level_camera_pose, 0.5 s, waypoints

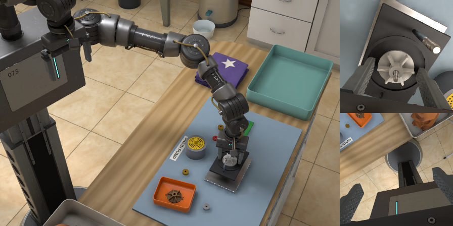R -284 808 967, 0 100 0, -73 0 -69, 110. L 222 1348 1064, 0 100 0, -96 0 30, 66. Base. Camera 2281, 0 72 70, 100 1 0
R429702492500600500427500431110 L555837516500600500404500530066 B500500500

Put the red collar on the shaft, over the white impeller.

L555814519500600500404500529066
